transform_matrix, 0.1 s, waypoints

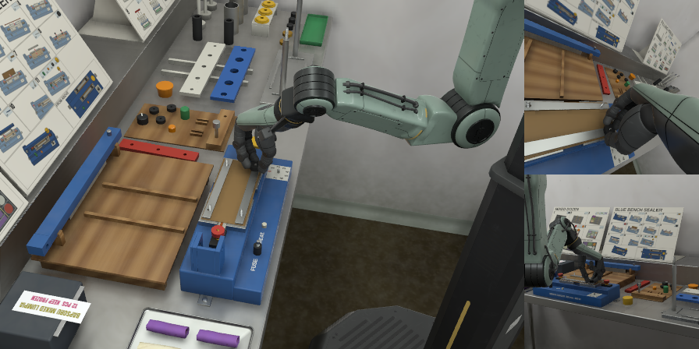R 331 308 96, 0 1 -100, 100 0 0, 12, tips 13 38 148, 31 68 148, 7 71 150, -13 52 68. Base. Camera -379 912 855, 57 -50 -65, -63 -77 4
matrix: -0.004 1.000 0.002 0.331 1.000 0.004 0.008 0.308 0.008 0.002 -1.000 0.096; gripper: 0.012; thumb: 0.013 0.038 0.148; index: 0.031 0.068 0.148; middle: 0.007 0.071 0.150; ring: -0.013 0.052 0.068
base: 0.000 0.000 0.000

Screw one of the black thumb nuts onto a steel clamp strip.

matrix: 0.281 0.960 -0.003 0.332 0.960 -0.281 0.002 0.307 0.001 -0.004 -1.000 0.097; gripper: 0.001; thumb: 0.030 0.066 0.138; index: 0.028 0.059 0.145; middle: 0.007 0.056 0.143
